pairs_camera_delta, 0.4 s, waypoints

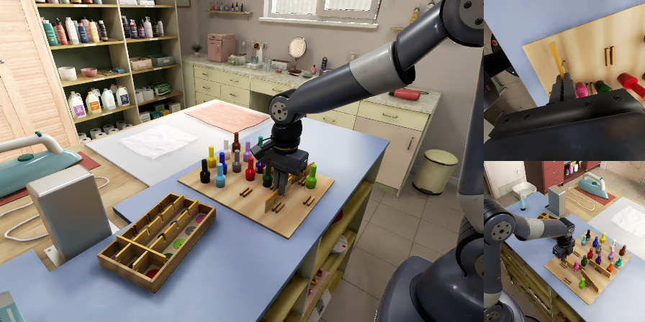R 99 74 699, -2 86 51, -80 -32 51, 3. Base. Camera 492, 2 -86 -51

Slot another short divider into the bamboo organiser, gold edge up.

position x=-48 y=-11 z=-32 rotation rx=-0.3 ry=+9.5 rz=+5.0 grip=-3 | base forward=+0 left=+0 turn_left=+0.1
